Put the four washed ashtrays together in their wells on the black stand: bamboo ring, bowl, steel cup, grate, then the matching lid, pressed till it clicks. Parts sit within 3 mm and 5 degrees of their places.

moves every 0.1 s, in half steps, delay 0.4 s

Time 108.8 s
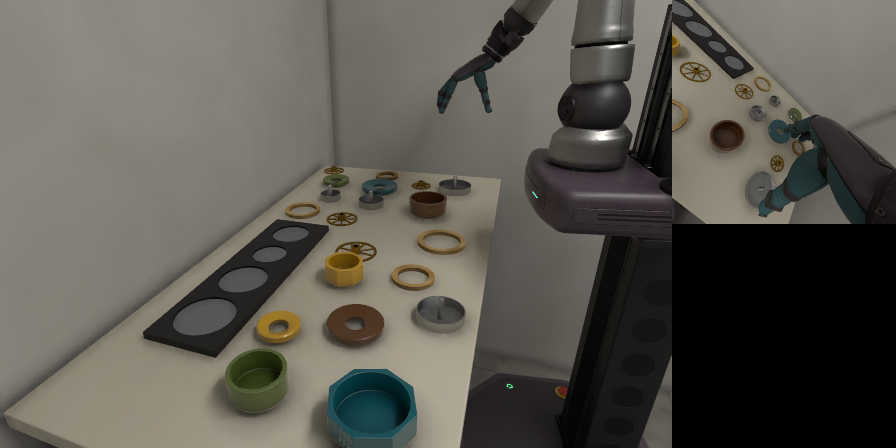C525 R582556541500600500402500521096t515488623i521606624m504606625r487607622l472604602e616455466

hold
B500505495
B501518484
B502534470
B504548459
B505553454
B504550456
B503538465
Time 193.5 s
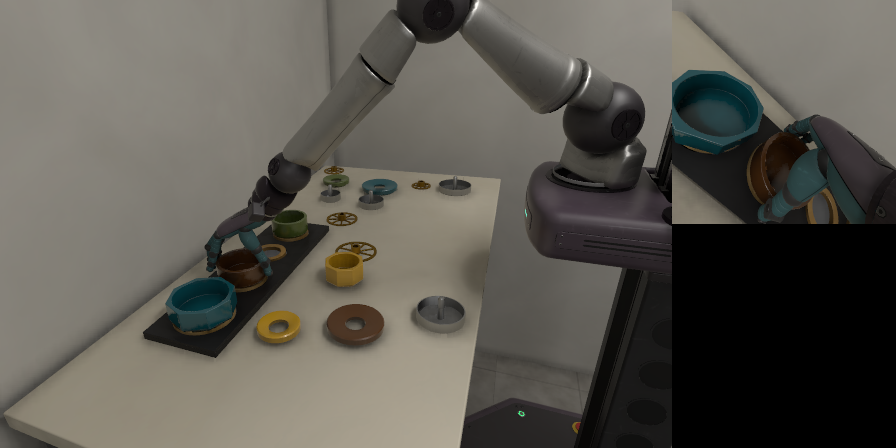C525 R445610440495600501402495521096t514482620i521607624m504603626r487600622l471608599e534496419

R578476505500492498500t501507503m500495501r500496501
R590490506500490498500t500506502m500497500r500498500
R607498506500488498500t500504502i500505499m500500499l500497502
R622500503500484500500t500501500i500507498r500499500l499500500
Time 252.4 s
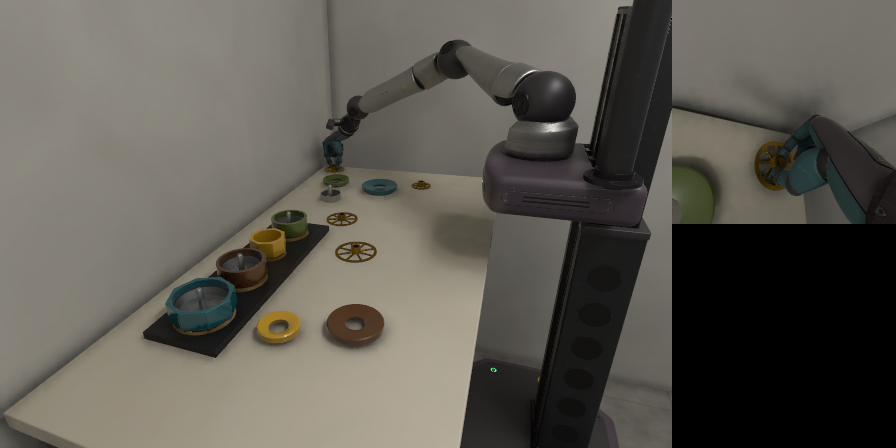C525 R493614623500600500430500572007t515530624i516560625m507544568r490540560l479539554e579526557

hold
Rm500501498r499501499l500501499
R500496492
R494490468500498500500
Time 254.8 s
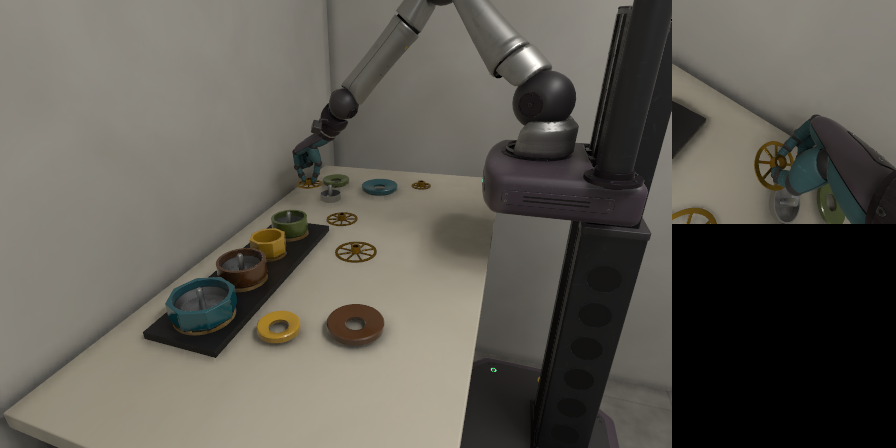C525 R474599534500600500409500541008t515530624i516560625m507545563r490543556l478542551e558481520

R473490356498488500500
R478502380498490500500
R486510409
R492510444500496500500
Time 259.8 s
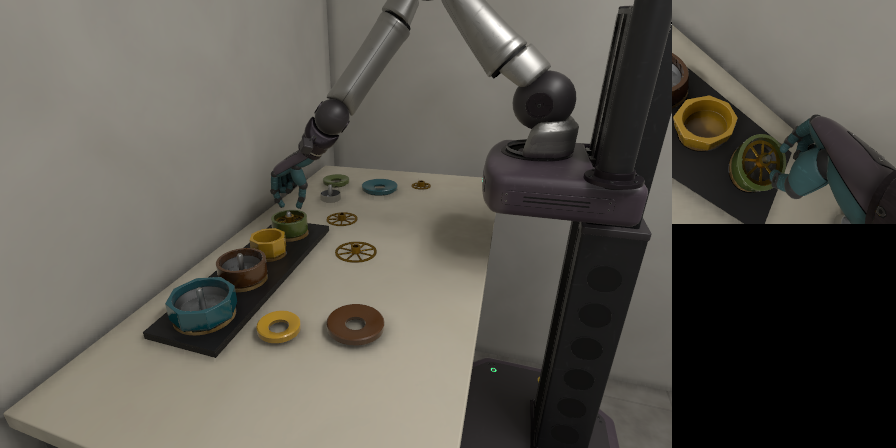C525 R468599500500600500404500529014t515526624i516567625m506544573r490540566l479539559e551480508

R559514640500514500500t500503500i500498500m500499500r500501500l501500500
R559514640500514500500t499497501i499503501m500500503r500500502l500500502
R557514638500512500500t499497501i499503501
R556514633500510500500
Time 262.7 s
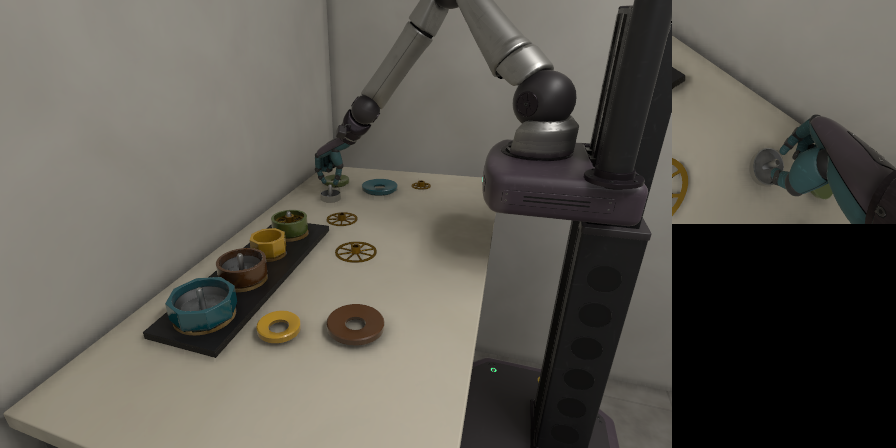C525 R490609556500600500410500543012t515528624i515566625m506544574r490540566l479539559e568487533

Rt500506500i500496500
hold
Ri500495500
Rt500505500i501495500
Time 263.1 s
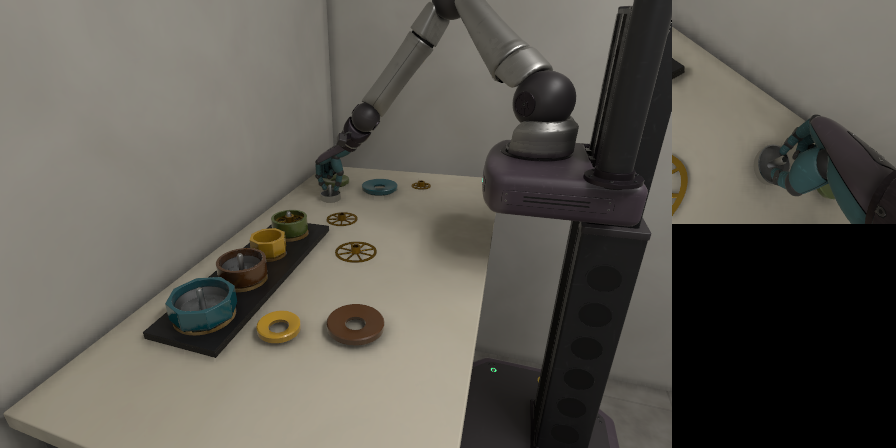C525 R490612556500600500410500543012t515528624i515566625m506544574r490540566l479539559e570491537

Rt500504500i501495500
Rt500505500i501495500
Rt500502499i500497499
Rt501508497i501492497m500500498r500500499l500500499
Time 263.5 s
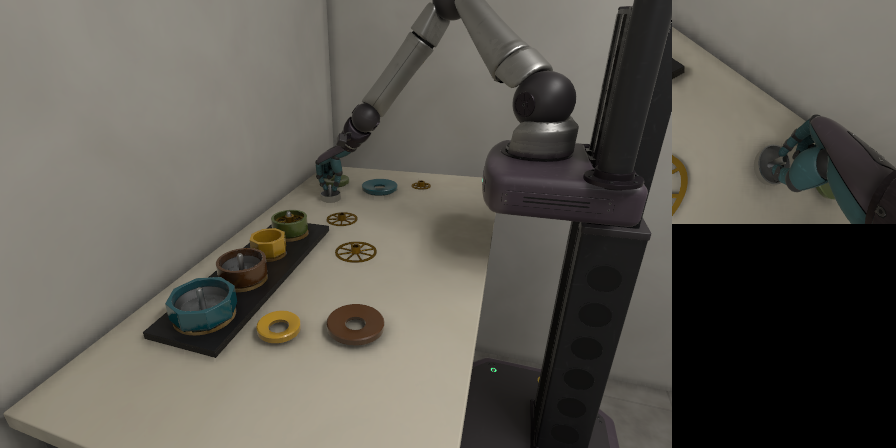C525 R490612556500600500410500543003t515534625i515561625m506544574r490540566l479539559e570491538

Rt502513495i502488495m500500497r500500497l500500497
Rt501515495i502487495l501500497
R502496500i502487495m500500497r500500497
R502488500t501514495m500500497r500500497l501501498
R502478500t502514495m500500497l500500498
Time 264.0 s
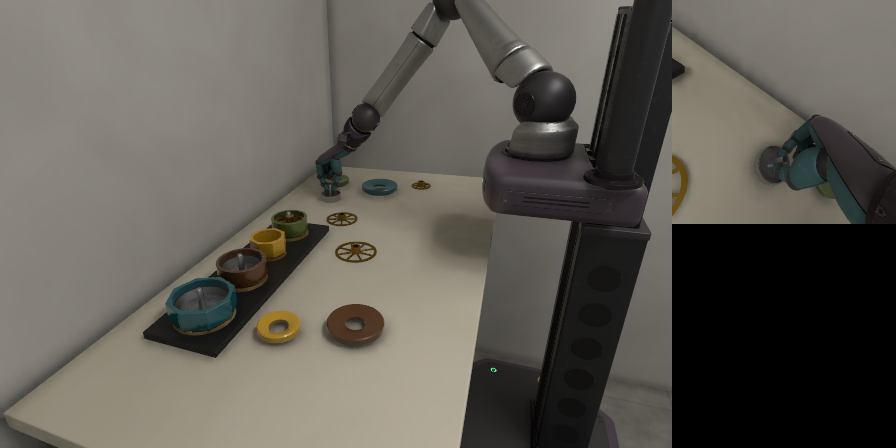C525 R490612556500600500410500543000t515536624i516558625m506544573r490540565l479539558e570491538

R501464498m500500497r500500497l500500498
R501458498m500500497r500500497l500500498
R501464498
Rm500500497r500501498l500501498
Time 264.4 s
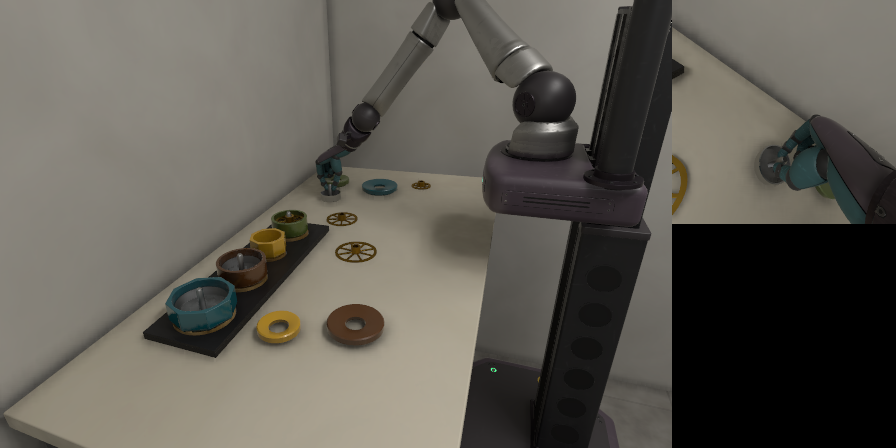C525 R490611556500600500410500543000t515536624i516558625m506544569r490540561l479540555e570489536

hold
hold
Rm500501497r499501499l500501499
hold
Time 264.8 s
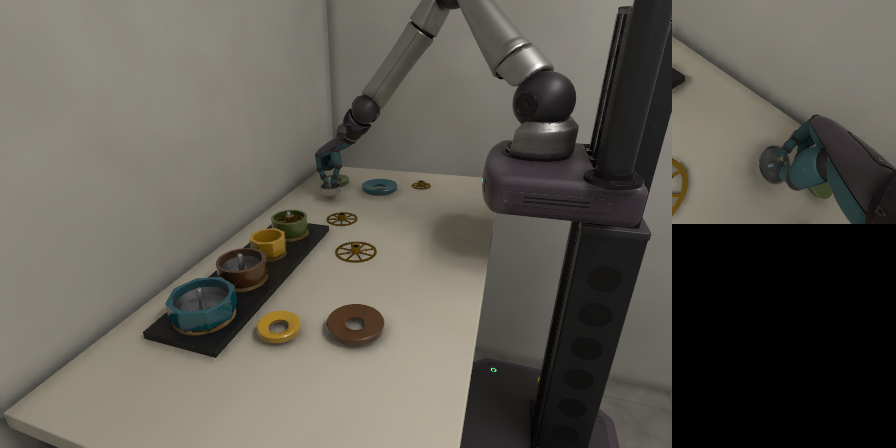C525 R490606556500600500410500543000t515536624i516558625m506544566r490540558l479540553e568484530

R500494498
R497476486r500501499
R490456467500498502500
R477444434500496502500
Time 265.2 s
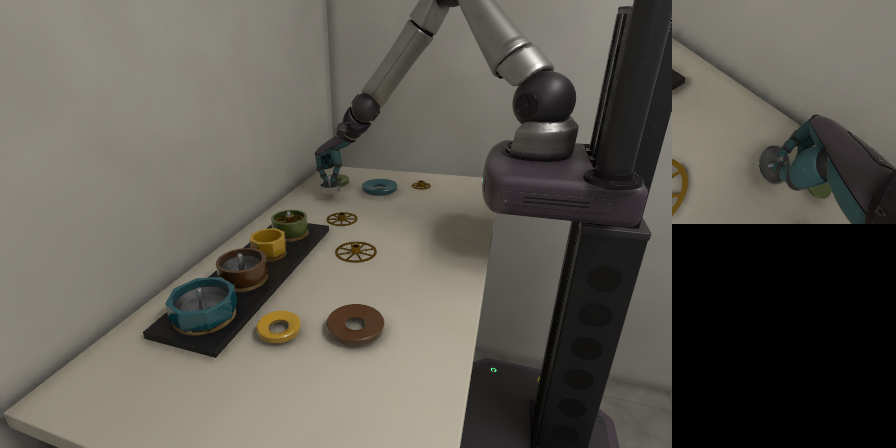C525 R490605556500600500410500543000t515536624i516558625m506545563r490541557l478541551e567484530

R466444405500492500500
R456454381500488500500
R451464370500486500500
R450472364500484500500
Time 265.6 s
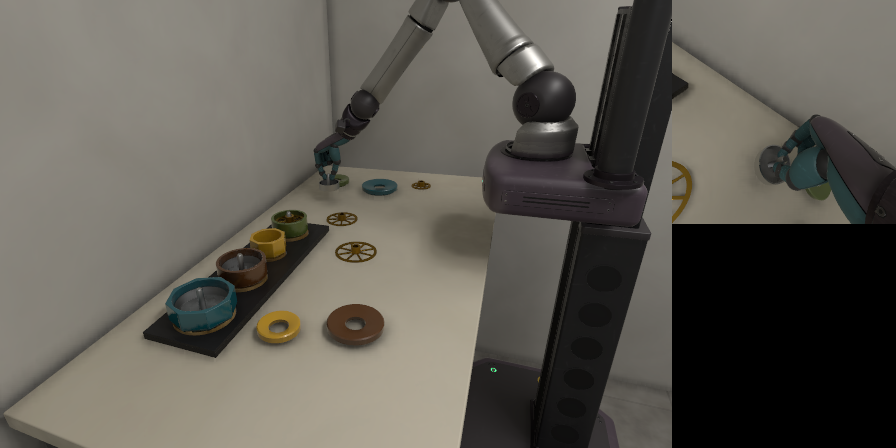C525 R489601552500600500410500543000t515536624i516558625m506545563r490542556l478542551e566479523

R452478364500482500500
R451482362500480500500
R450482364500480500500
R450484364500478500500
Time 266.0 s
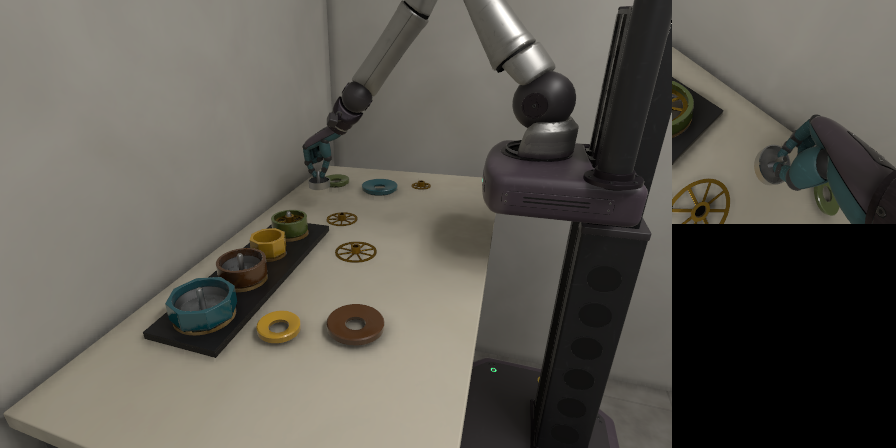C525 R481594533500600500407500537000t515536624i516558625m506545563r490542556l478542551e559473506

R449484362500478500500
R449484362498480500500
R451484362500480500500
R451486362500482502500e481516381
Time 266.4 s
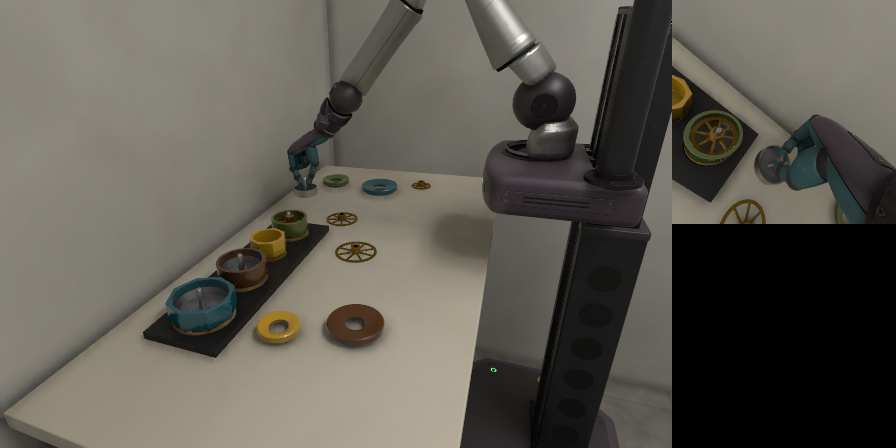C525 R473592512500600500404500526000t515536624i516558625m506545563r490542556l478542551e553471489

R450490364500482502500e483524383
R451502370500484502500
R456516379500488500500
R467530407500492500500
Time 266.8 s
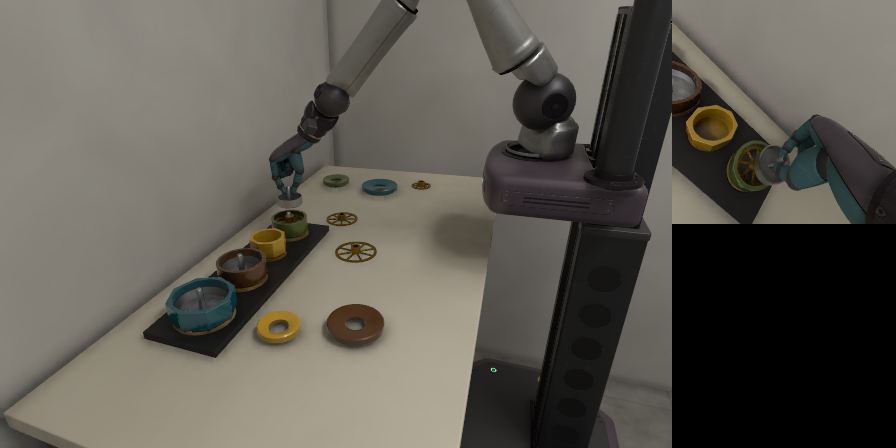C525 R465590491500600500401500516000t515536624i516558625m506545563r490542556l478542551e549473470

R480538437
R490530467
R497518486499498502500
hold
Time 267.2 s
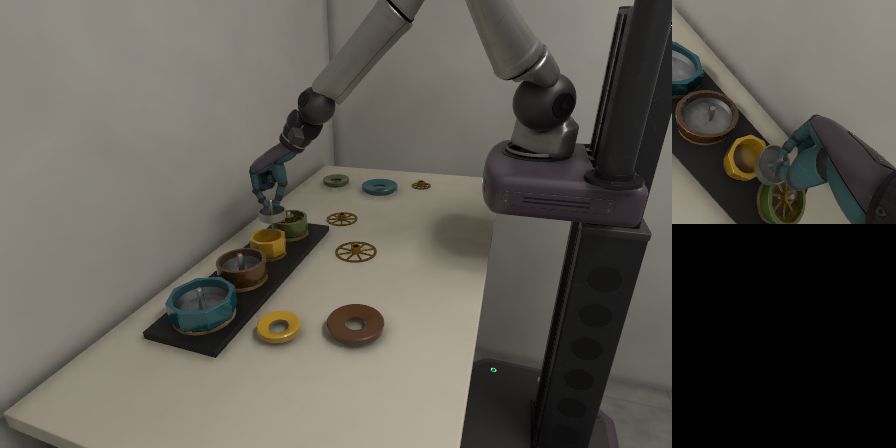C525 R457592470500600500400500508000t515537624i516558625m506545563r490542556l478542551e546478455

hold
hold
R504498499500500500500
hold
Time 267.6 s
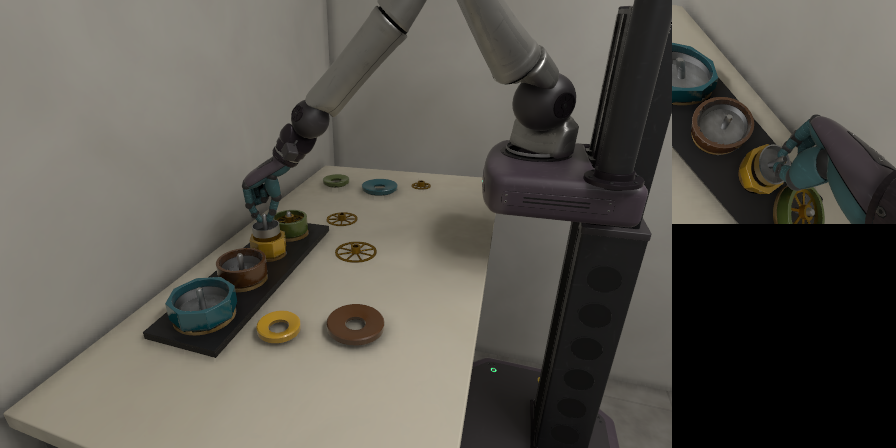C525 R456596467499600500400499507000t515537624i516558625m506545563r490542556l478542551e544480455

hold
R502498501
hold
hold
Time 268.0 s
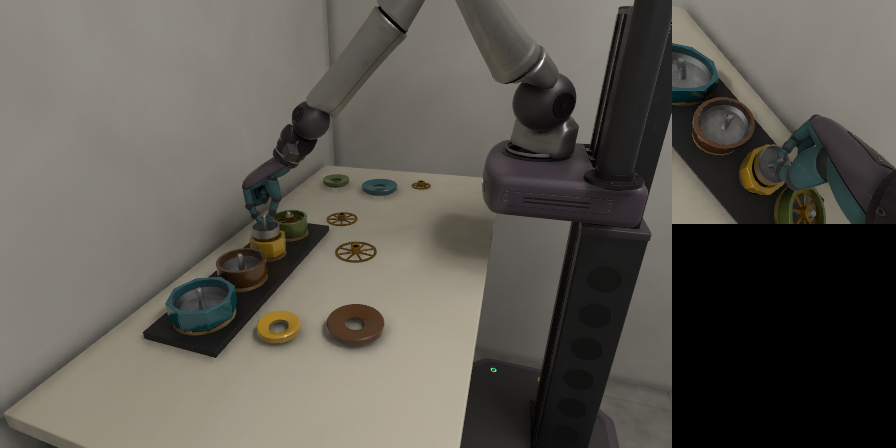C525 R456596467499600500400499507000t515537624i516558625m506545563r490542556l478542551e544480456

R503502503
R503506503
R503510503
R503516503
R502530501
R502542501
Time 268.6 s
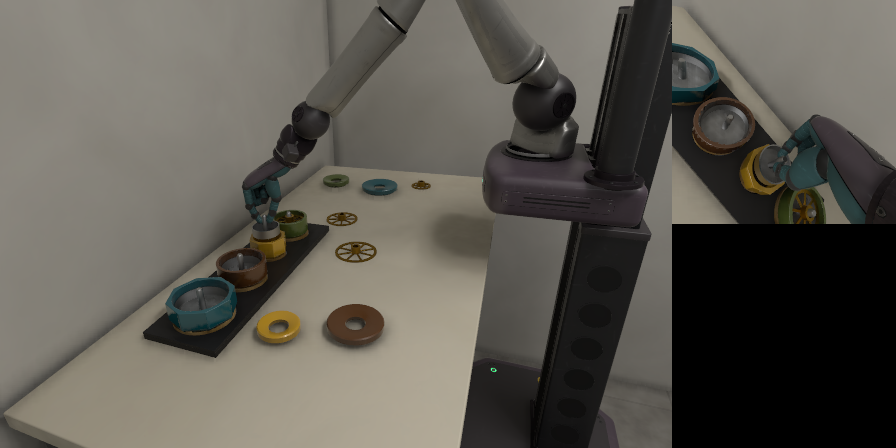C525 R456596467499600500400499507000t515537624i516558625m506545563r490542556l478542551e543480456

R502546501
R502540501
R502526501
hold
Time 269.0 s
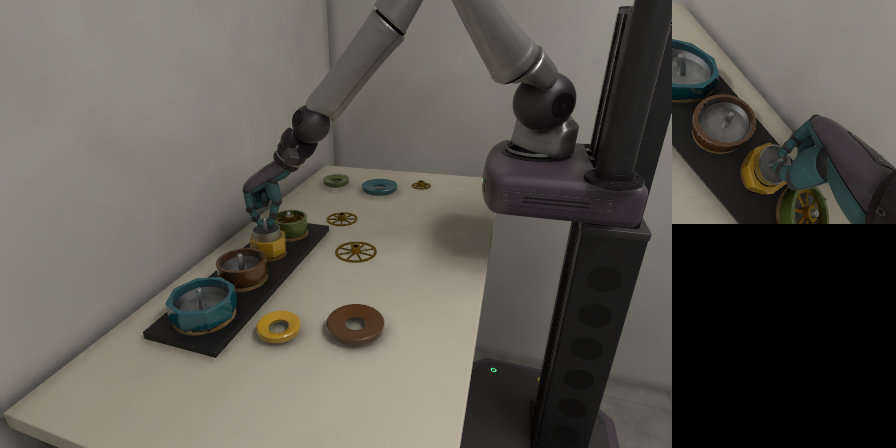C525 R456599467499600500400499507000t515537624i516558625m506545563r490542556l478542551e541481460

hold
hold
hold
hold
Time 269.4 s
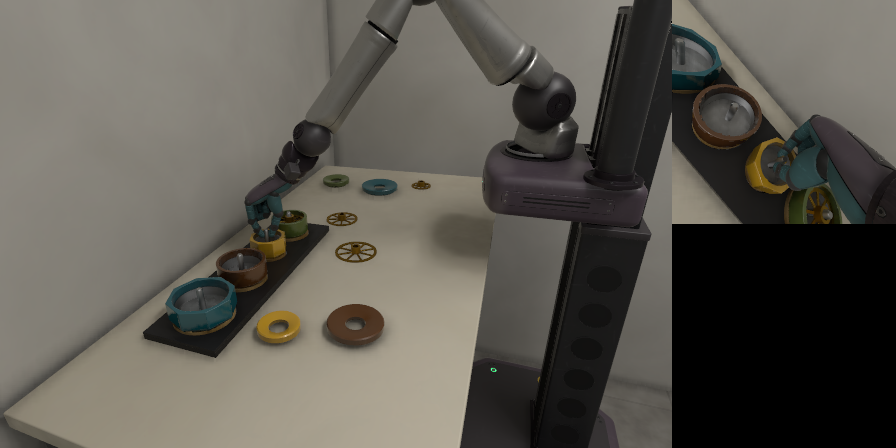C525 R456606467499600500400499507000t515536624i516558625m506545563r490542556l478542551e537484468

hold
Rt501507498i501493498
Rt500500501i500499500
Rt500498500i500502500
Rt500496500i499504500
Rt500494499i499506499m500500502r500499502l500499501
Ri499506500m500497504l500499504
Ri500503500m500499505r500499506l500499503
Rm500499508r500499504l501499505
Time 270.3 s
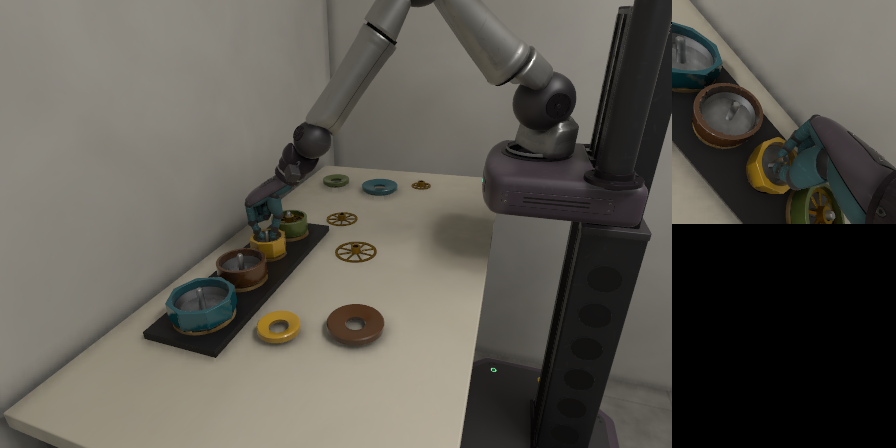C525 R456606467499600500400499507003t515534625i516559625m506545563r490542556l478542551e537484468

Rl500500503
R502496501r500500502l500500503
R502484501m500500502r500500502l500500502
R502460501m500500502r500500502
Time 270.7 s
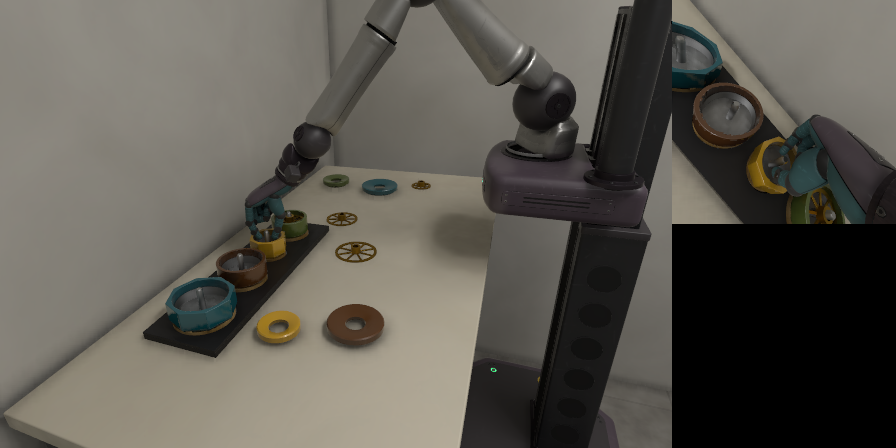C525 R456606467499600500400499507010t515529624i515565625m507543567r490541560l478540554e537484468

R513442509500502500500t500494500i499506500r500500502
R529436526500504500500r500500502l501500501
R554450552500508500500i500505500r500500502
R577470578500512500500
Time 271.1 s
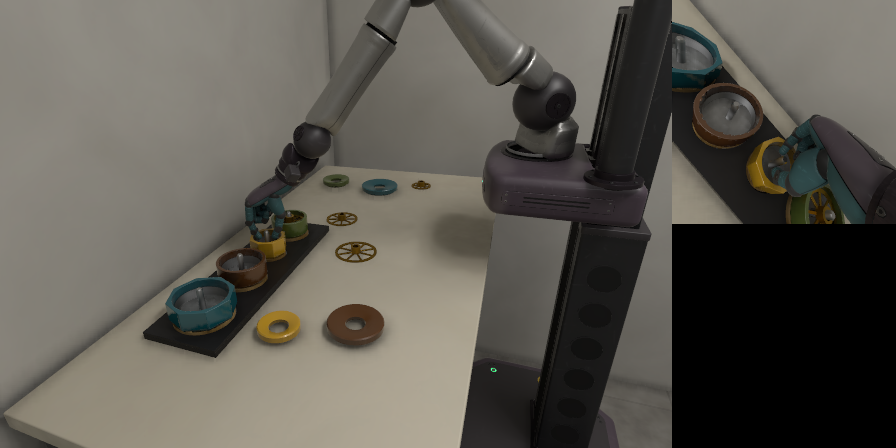C525 R456605468499600500400499507010t515529624i515565625m507543572r490540563l478540558e538483466

R594490596500516498500l500499501
R602500603500520500500
R606508603500522500500
R606512603500524500500
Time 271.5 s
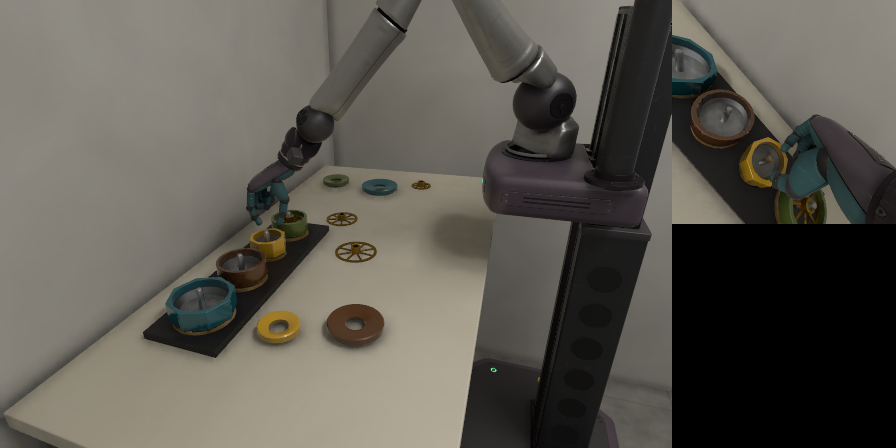C525 R460596472499600500400499510018t514523624i515571625m507543574r490540566l479540559e545476466

R607514605500526500500
R607516607500528500500
R609516607500530500500
R609518607500532500500e557498581
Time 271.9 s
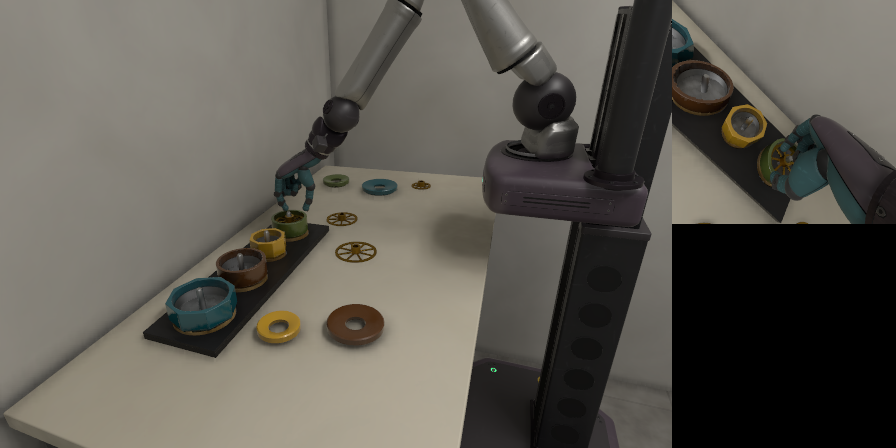C525 R476597487500600500402500520019t514523624i515571625m507543574r490540566l479539560e553471490

R609518607500532500500
R607520607500534500500
R607520607500534500500
R607520607500534500500
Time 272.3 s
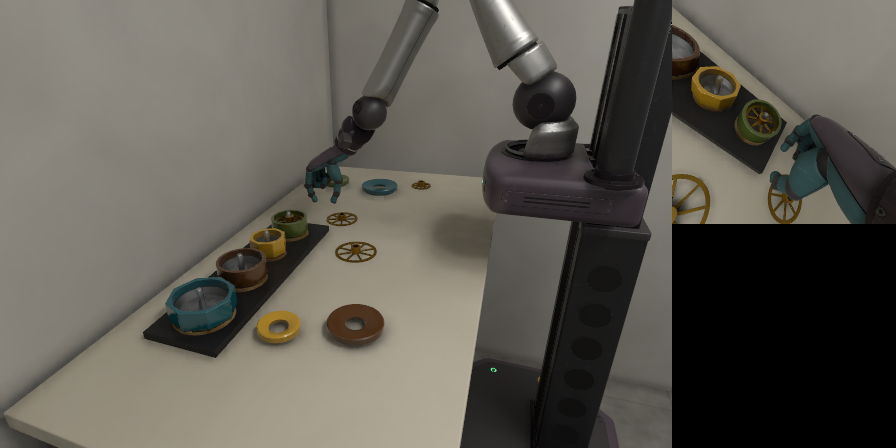C525 R492599504499600500406499535019t514523624i515571625m507543574r490540566l478539560e562470504

R609518607500534498500
R609518607500532498500
R609518607500532500500e569510555
R608518605500532500500e574514556
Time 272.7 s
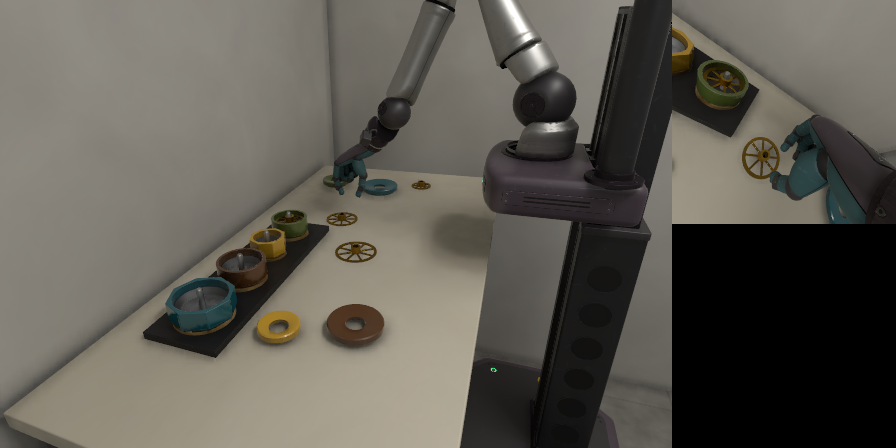C525 R508602521499600500414499551019t514523624i515571625m507543574r490540566l478539560e571471515

R608518605500530500500
R608518605500528500500
R609518607500528500500
R609520607500526500500
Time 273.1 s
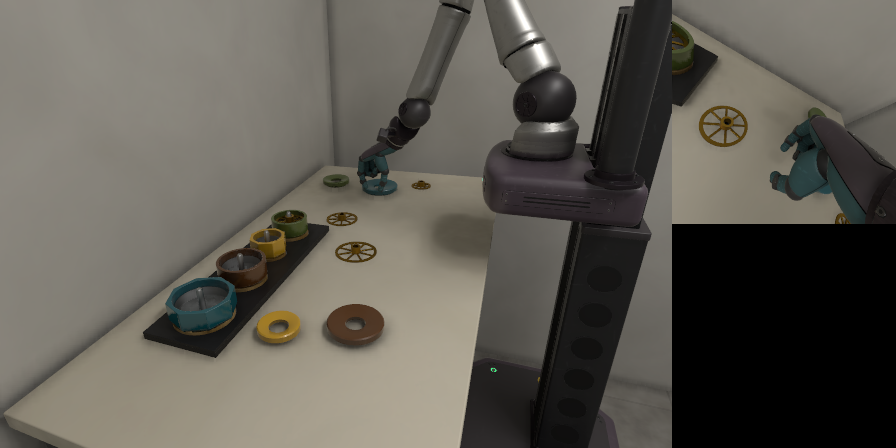C525 R527606540500600500426500567019t514523624i515571625m507543574r490540566l478539560e581472523

R607518605500524500500
R603518600500520500500
R592516590502518500500
R578512575501514498500
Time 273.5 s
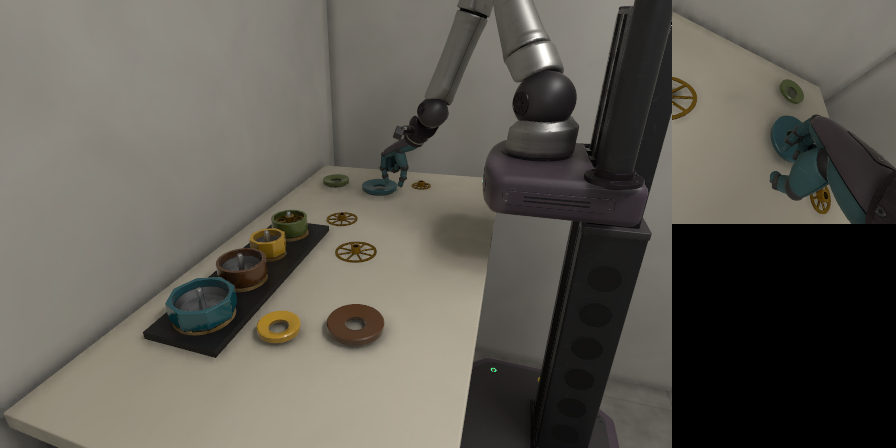C525 R543609556499600499437500578019t514523624i515571625m507543574r490540566l478539560e593475530

R557510554
R534504531
R516502513500502500500
hold
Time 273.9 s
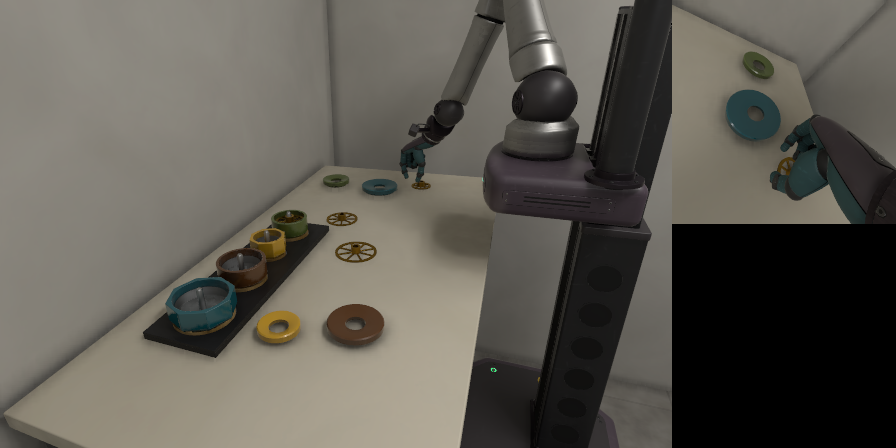C525 R557611570499600499444500583019t514523624i515571625m507543574r490540566l478539560e604478535

hold
hold
R500512498
R500524500
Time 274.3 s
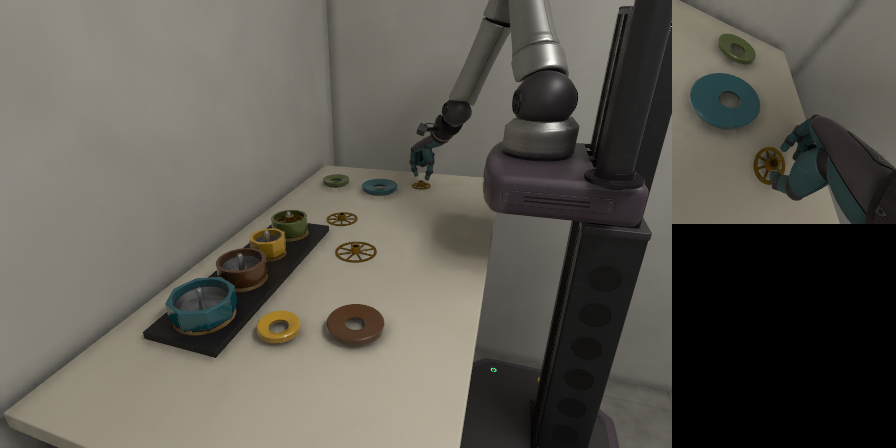C525 R562612575500600499447501585019t514523624i515571625m507543574r490540566l478539560e607479536

R500530500e505528528
R500528500
R500518498
hold
hold
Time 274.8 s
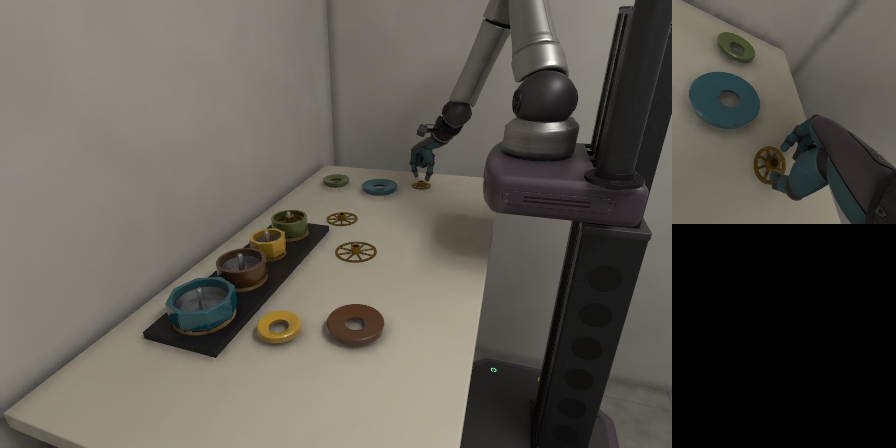C525 R562614575500600500447500585019t514523624i515571625m507543574r490540566l478539560e607481538

Rt501503500i500496500
hold
Rt501503500i500496500
Rt500503501i500496500
